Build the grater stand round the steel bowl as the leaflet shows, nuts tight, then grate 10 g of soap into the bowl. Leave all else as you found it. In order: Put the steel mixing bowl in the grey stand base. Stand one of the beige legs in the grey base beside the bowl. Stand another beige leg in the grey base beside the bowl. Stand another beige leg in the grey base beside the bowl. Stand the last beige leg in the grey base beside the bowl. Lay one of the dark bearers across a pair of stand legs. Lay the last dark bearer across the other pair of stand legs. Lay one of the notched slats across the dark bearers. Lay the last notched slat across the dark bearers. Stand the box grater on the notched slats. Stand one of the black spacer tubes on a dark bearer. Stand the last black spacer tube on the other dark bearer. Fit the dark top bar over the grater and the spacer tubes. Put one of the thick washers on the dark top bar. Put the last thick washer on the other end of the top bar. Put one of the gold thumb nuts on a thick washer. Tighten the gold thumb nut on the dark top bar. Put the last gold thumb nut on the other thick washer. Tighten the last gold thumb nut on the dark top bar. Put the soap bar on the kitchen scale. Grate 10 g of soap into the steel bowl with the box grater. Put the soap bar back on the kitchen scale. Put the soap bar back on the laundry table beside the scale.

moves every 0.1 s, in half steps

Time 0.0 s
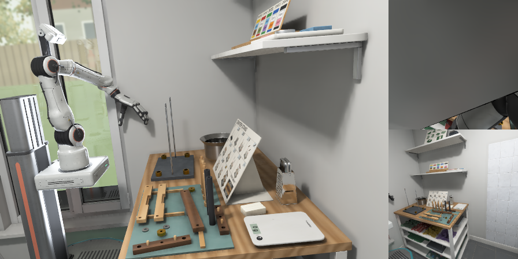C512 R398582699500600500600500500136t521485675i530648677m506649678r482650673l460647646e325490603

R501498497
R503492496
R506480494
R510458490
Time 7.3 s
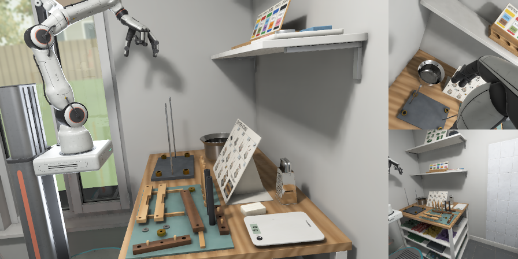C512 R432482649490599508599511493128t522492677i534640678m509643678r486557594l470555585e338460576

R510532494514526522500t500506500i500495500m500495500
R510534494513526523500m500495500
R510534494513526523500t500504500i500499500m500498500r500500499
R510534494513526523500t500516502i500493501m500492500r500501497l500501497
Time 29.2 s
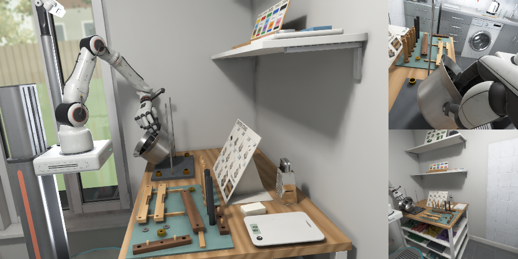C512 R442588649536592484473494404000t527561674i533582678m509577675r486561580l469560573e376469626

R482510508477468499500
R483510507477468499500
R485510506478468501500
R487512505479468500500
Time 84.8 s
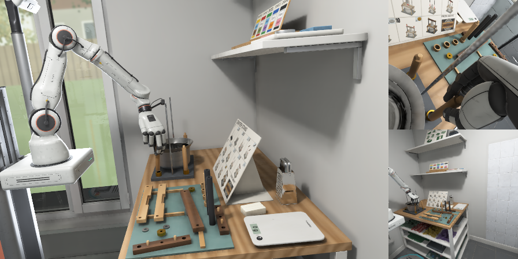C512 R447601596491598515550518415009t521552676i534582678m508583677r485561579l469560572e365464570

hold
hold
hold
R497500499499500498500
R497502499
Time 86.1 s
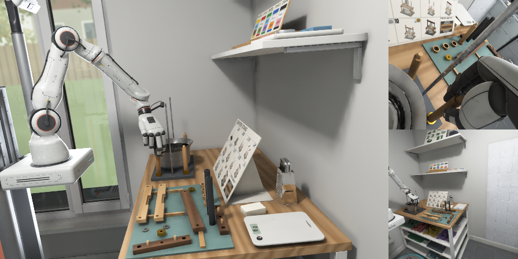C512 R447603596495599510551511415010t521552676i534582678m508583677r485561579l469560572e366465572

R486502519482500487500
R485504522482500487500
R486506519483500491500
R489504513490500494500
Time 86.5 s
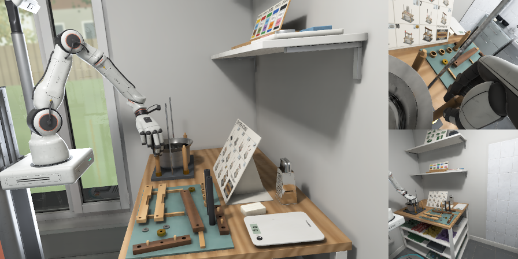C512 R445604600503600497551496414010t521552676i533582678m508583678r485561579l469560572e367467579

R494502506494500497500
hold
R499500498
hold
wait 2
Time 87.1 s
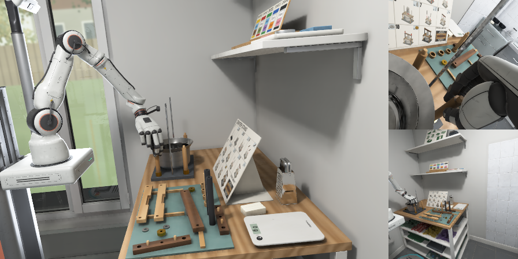C512 R445604600503600495551494414010t521552676i533582678m508583678r485561579l469560572e368468581

R499504498
R497510499
R498512501499500498500
R498510501
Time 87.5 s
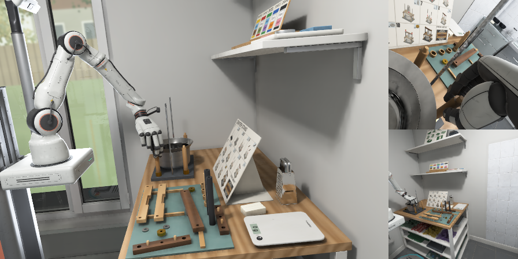C512 R445606601504600495551494414010t521552676i533582678m508583678r485561579l469560572e369469582

hold
hold
hold
Rt503524491i497484493m500489495
Rt501508497i499494498m500496498
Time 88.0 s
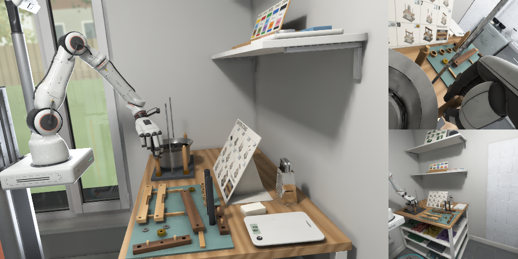C512 R445607601504600494551493414010t521552676i533582678m508583678r485561579l469560572e369469583

Rt500499500i500501500m500501500
Rt500499500
Rt500499500i499502500m500502500
Rt500499500i499502500m500502500
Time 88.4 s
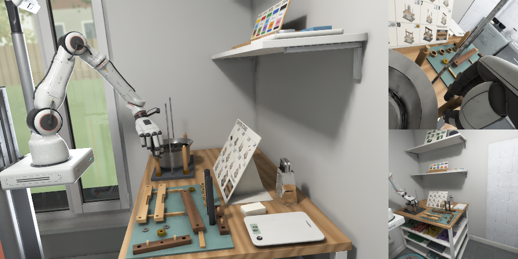C512 R445607601504600494551493414015t521549676i533585678m508586678r485561579l469560572e369469583

Rt500495500i500506500m500506500r500499502l500499502
Rt501489500i500511499m500511500l500500504
Rt501491500i500508499m501508500r500497508l501498505
Rm501503500r500498506l502497508
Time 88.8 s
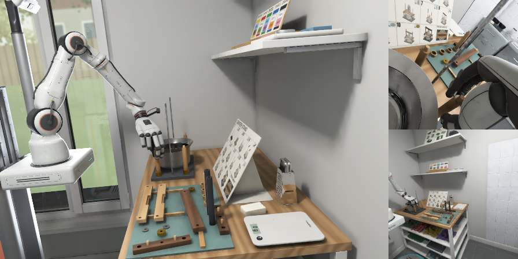C512 R445607601504600494551493414035t521539676i533595677m509596678r485558585l469558577e369469583

Rt500499500i500500501l502497505
Rm500499500r500500503l501498504
Rr500500503l500500503
R499496498r500500503l500500503
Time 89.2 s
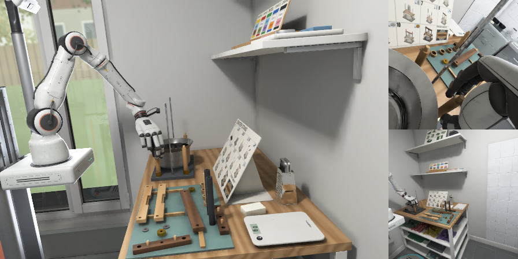C512 R445607601504600494551493414035t521538676i533595679m509595678r486558590l469556583e369469583

R499494498r500500503l501500502
R499486498r500500503
R499474498
R499454498
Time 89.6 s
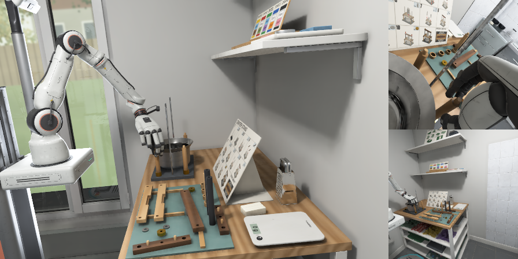C512 R445603601504600494551493414035t521538676i533594679m509595678r486558593l470556585e368468581

R498442497
R498450497
R499466498
R499484498
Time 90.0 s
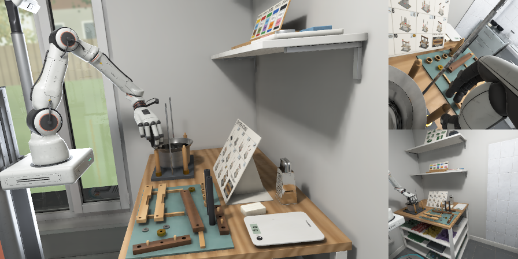C512 R445594601504600495551493414035t521538676i533594679m509595678r486558593l470556585e363465577

R499494498
hold
hold
R506488490t500498500i501502499m500502500
R515478478501500497500
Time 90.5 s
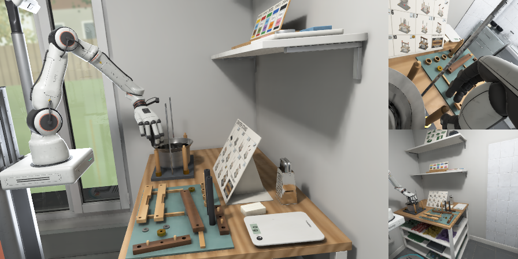C512 R446592600504600494551493414037t521537676i534595678m509596678r486558593l470556585e362465576

R528466457
R540460436500498496500
R551460423499498494500
R556468416497498495500
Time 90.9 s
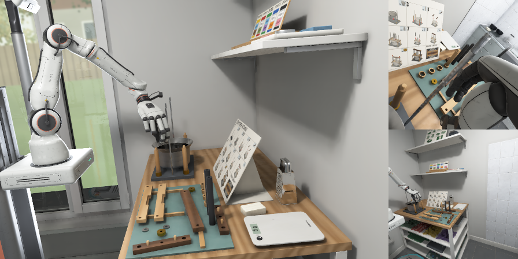C512 R455584586507600495552492415039t521536676i534596678m509596678r486558593l470556585e360462569

R563476416495498496500
R570482420494498494500
R572488421493498492500
R572494421493498492500
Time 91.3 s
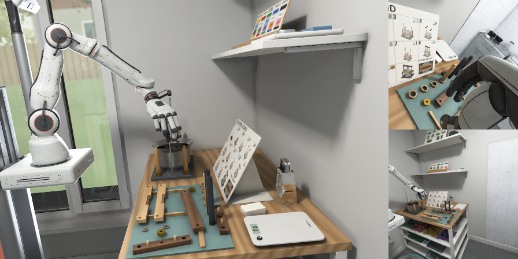C512 R471581568510599492553488416039t521536676i534596678m509596678r486558593l470556585e363463565

R569504418492496493500
R565512416489492492500
R558518415489492492500
R554522412489492492500
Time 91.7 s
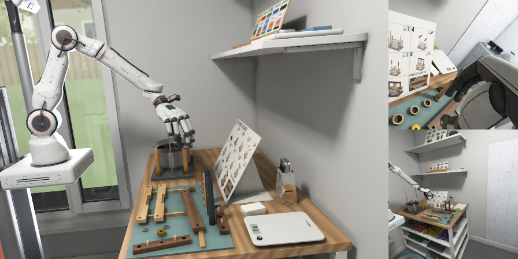C512 R485584549513598486557481420039t521536676i534596678m509597678r486558593l470556585e371465563

R553524411489490492500
R552526409490490494500
R549526411490490494500
R549526408489488492500
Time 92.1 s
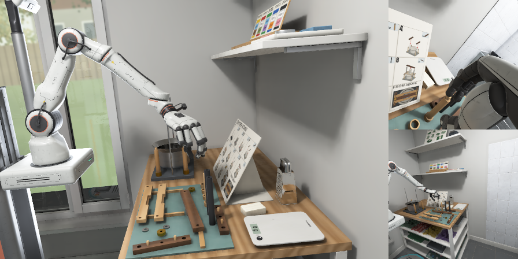C512 R496590530517597481563475427039t521536676i534596678m509597678r486558593l470556585e380469558

R548528414492486493500
R539530423493486495500
R524528452
R508526482497496495500
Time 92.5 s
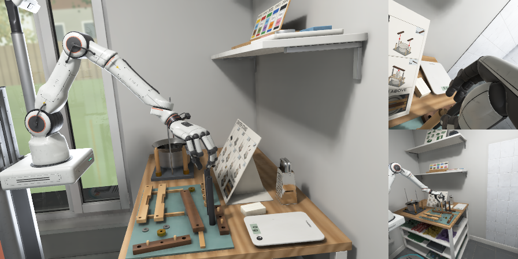C512 R504596516520596479568471433039t521536676i534596678m509597678r486558593l470556585e388474552

R501516497
hold
hold
hold
hold
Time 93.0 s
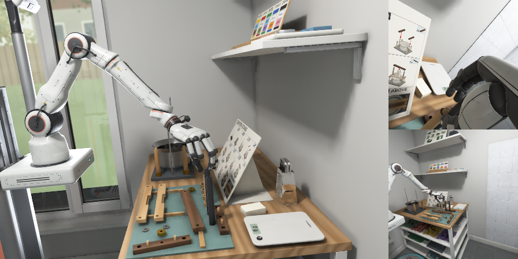C512 R504598516522595478568469433039t521536676i534596678m509597678r486558593l470556585e389475551

hold
R497500502
hold
R498498501
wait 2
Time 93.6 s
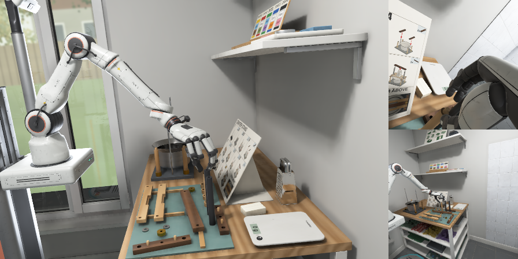C512 R504598516522595478568469433039t521536676i534596678m509597678r486558593l470556585e389475552

R497512499t500502500i500499500m500498500
R497528499t500503500i499500500m500499500
R497540499t501512497i499495499m500495498r500500497l500500497
R499542498t500499500i500501500m500499500r500500501l501500500
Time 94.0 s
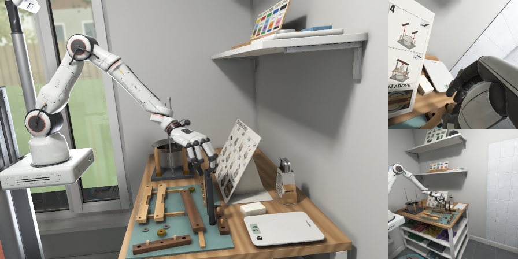C512 R504603516521595478568470433032t522541676i533595677m509594677r486558592l470556584e392477552

R497538499t501506499i500497500m500496499r500500499l500500499
R497530499t499495502i500501501m500501501r500500502l500500501
R498518501t500502500i500499500m500499500r500500501
Rt500496501m500502501
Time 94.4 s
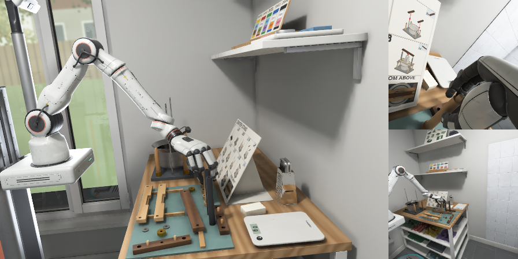C512 R504610516522595478568470433030t522542676i533594678m509593677r486557593l469556584e396480551

hold
Rt500501501i500499501m500498501
Rt500504500i500497500m500495500
Rt500505500i500496500m500495500
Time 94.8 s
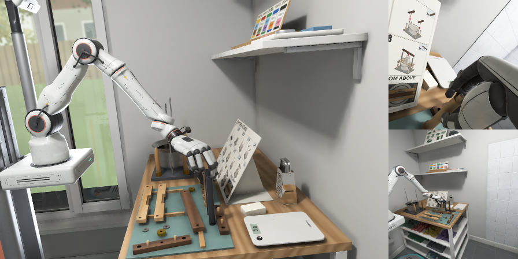C512 R504610516522595478568469433028t522542677i533593678m509591678r486557593l469556584e396480551

Rt500505500i500495500m500495500
Rm500495500
Rt500504500i500495500m500495500
Rt499500500i500495500m500498500
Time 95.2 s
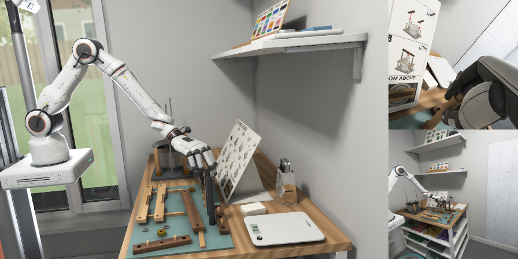C512 R504610516522595478568469433018t522547677i534587678m509585678r486557593l469556584e396480551

Ri500495500m500500499
Ri500495500
Rt500502500i500499500m500499500
Rt502515496i499495498m500493498r500500498l501500498
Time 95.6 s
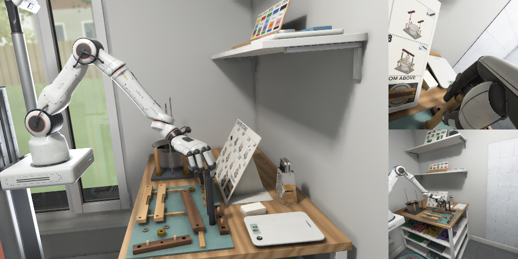C512 R504610516522595478568469433017t521545677i534582678m509585678r486557593l469556584e396480551

Rt503528491i498489496m499487495r500500496l501501496
Rt504532488i497486494m499485493r500500496
Ri497486494r500500496l501501496
Rt503531488i497484494m499484493r500500496l501501497
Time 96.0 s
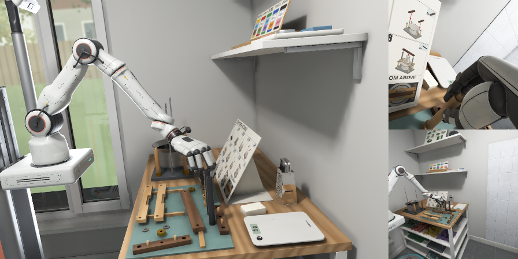C512 R504610516521595479568470433012t521549676i534582678m509584678r486557589l470557580e396480551

Rr500501496l501501497
Rr500501496l500501497
hold
Rr500501496l500501497
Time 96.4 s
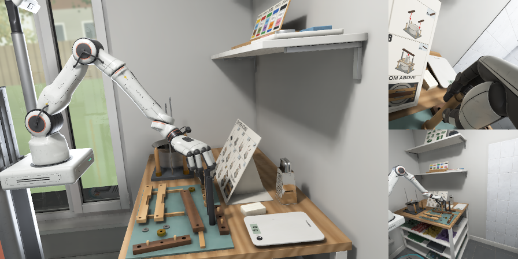C512 R504610516521595479568470433011t521550676i534582678m508583678r486558584l470558576e396480551

hold
R499496498r499501497l500501497
hold
Rr499502498
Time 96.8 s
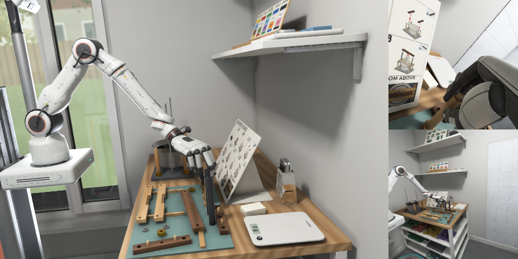C512 R504610516521595479568470433011t521550676i534582678m508583678r485560580l469559572e396480551

hold
hold
R497488499
R497476499
R499464498t504532487i496483493m499484492r500501500
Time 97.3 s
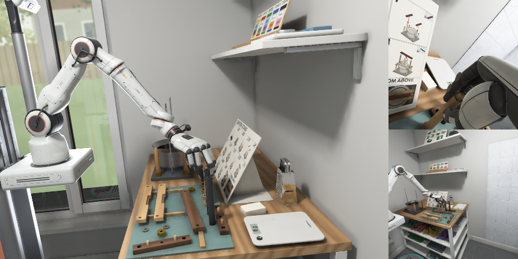C512 R504607516522595479568470433011t521550676i534582678m508583678r485560579l469560572e395479551

R499458498t504534486i496482493m499483492
R497464499
R498472501
R498486501
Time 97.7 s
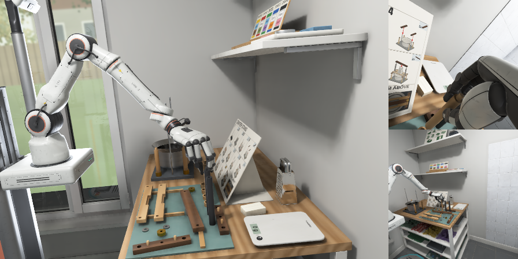C512 R504600516522595478568469433010t521550676i534581678m508581677r486561580l469560572e391476551

hold
hold
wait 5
R487496510
R474494524499498503500
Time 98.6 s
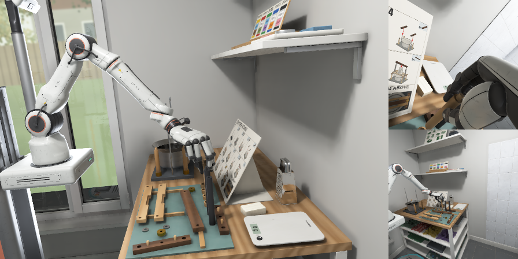C512 R503600517522595478568469433010t521550676i534581678m508581677r486561580l469560572e390475552

R455488543500494504500
R437486560499492507500
R426484569499492507500
R422484573499490507500
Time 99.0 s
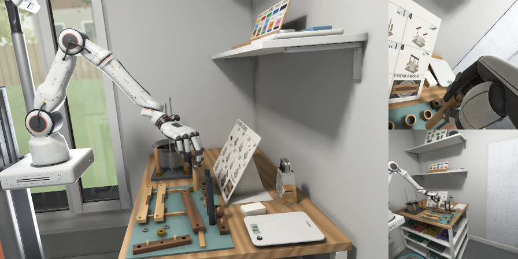C512 R491597529519596479572471437010t521550676i534581678m508581677r486561580l469560572e380469556

R422484573500490509500
R423486575500490509500
R424488577502490508500
R425488579501490506500
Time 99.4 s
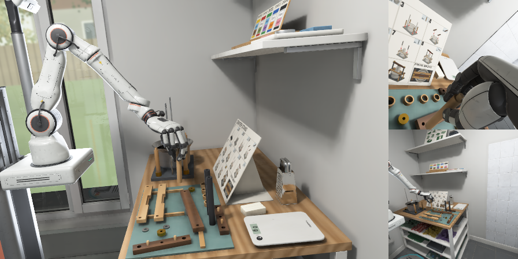C512 R474594546517596480578474443010t521550676i534581678m508581677r486561580l469560572e367463560

R428488579499488507500
R427490582499488507500
R430492583501490506500
R431492586502490508500
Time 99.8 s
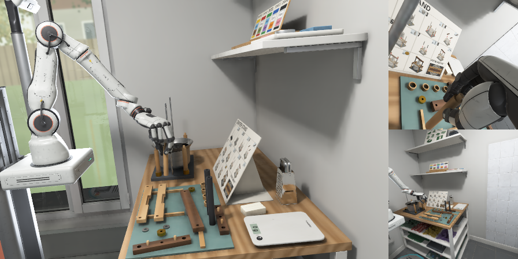C512 R459592564516596480583475450010t521550676i534581678m508581677r486561580l469560572e355460561

R432494588502488508500
R434494587501486506500
R435494589501486506500
R439494591502486508500
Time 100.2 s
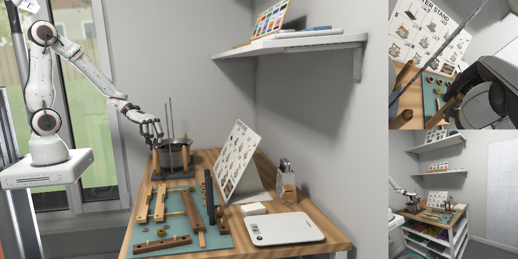C512 R445590583516597480588477458010t521550676i534581678m508581677r486561580l469560572e348459562

R443498594502486508500i495482493
R448498596502486508500
R454498599501486506500
R461500602503484505500
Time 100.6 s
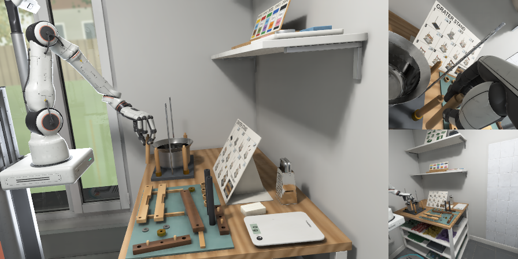C512 R434589604515597481592480467010t521550676i533582678m507581677r486561580l469560572e347459565

R466502604503484505500
R471502603503484505500
R476502605503484505500
R482504607502484503500
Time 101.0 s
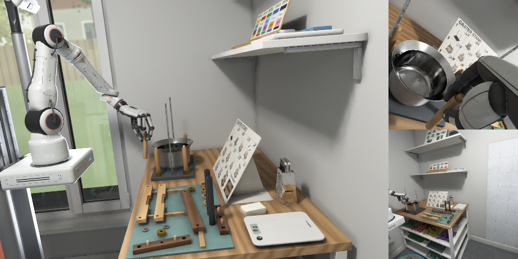C512 R428590627515598483596482478010t521550676i533582678m507581677r486561580l469560572e349461574

R493506610501484502500
R503508608502484499500
R518510607501482497500t503533487
R530512602500482496500
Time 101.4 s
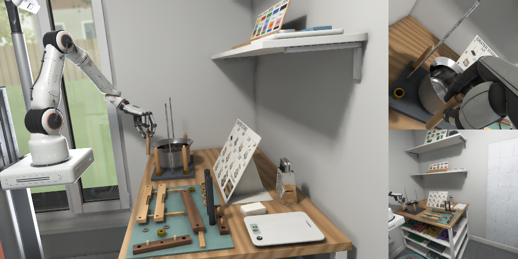C512 R429592650517597484598481490010t521550676i533582678m507581677r486561580l469560572e353467588

R544514599497482495500
R552516593496484493500
R554518580496484493500
R549522567496486493500
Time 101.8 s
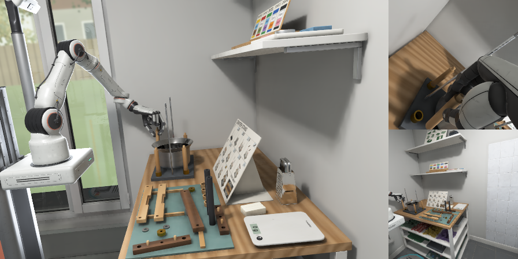C512 R440596670523596481597477502010t521550676i533582678m507581677r486561580l469560572e359476602

R527524535499492494500
R510526513
R500516500
R499506498502498499500t502527490i497484494m501488494r500501499
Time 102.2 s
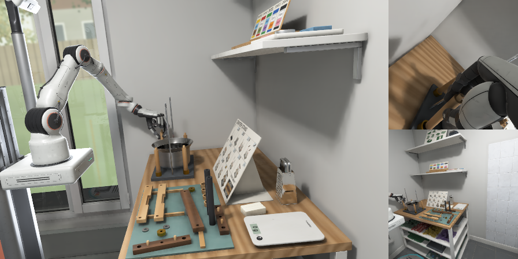C512 R443601675526595481597475506010t521550676i533582678m507581677r486561580l469560572e362481608

Rt501523492i498486495m501490495
hold
hold
hold
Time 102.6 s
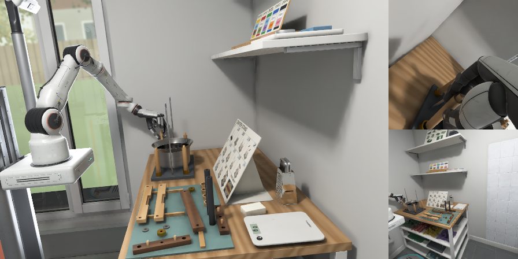C512 R443601675526595482597475507011t520549676i534581677m508582677r486562579l469559572e362481608

R501498497
hold
R501498497
hold
hold
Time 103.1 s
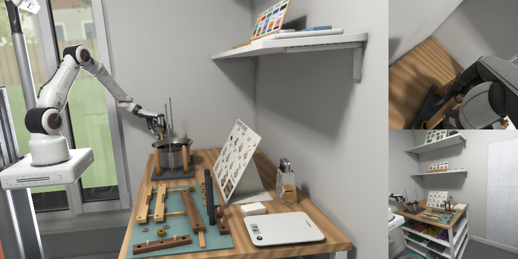C512 R444601675526595482597475507011t520549676i534581677m508582677r486562579l469559572e362481607

R500500496503500501500
R500502496505500504500
R500504496t503524492
R499506498
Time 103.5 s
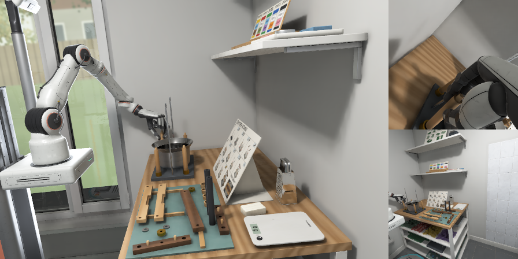C512 R444602675524596484597477506011t520549676i534581677m508582677r486562579l469559572e362480607

R499506503
R500504504
R500502500504500500500
R500500491509500500500
